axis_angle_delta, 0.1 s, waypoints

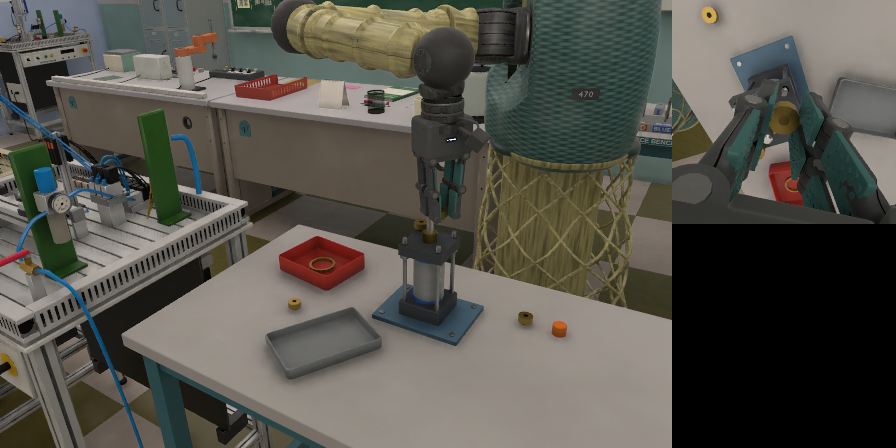R 754 -307 239, 0 1 -100, 53 -85 -1, 22. Base. Camera 1600 -281 607, -88 -21 -43, -21 98 -5

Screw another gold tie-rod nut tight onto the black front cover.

position: 0.0 0.0 -0.9; rotation: -0.37 0.00 -0.93 0.1; gripper: 1.0
base: 0.0 0.0 0.0
